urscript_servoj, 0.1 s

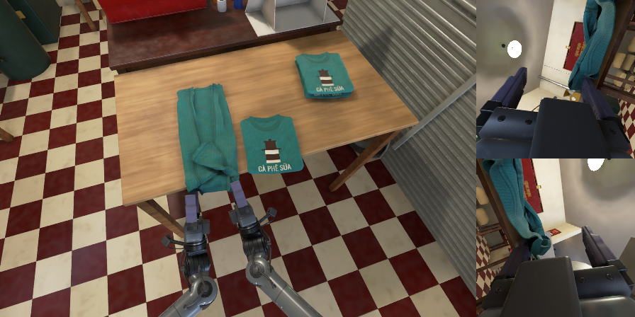R joints 4 6 -54 71 38 43 -73, 483 40 817, 78 39 49, -47 -15 87, 86. L joints -11 9 -43 82 65 41 -72, 433 162 817, 87 14 48, 46 15 -87, 92. Torso joints 357. Base. Head 5 62. Camera 224 6 1472, 47 4 -88, 8 -100 0
servoj([0.0748, 0.0969, -0.9387, 1.2380, 0.6654, 0.7576, -1.2785]) # right
rq_move(22) # right
servoj([-0.1848, 0.1540, -0.7462, 1.4335, 1.1423, 0.7118, -1.2645]) # left
rq_move(5) # left
set_torso([0.357])
set_base([0.000, 0.000, 0.0000])
set_head([0.0848, 1.0804])

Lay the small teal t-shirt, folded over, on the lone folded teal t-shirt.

servoj([0.0728, 0.1370, -0.9593, 1.3214, 0.6464, 0.6407, -1.3016]) # right
rq_move(50) # right
servoj([-0.1962, 0.1900, -0.7669, 1.5128, 1.1141, 0.6137, -1.3131]) # left
rq_move(37) # left
set_base([0.000, 0.000, -0.0002])
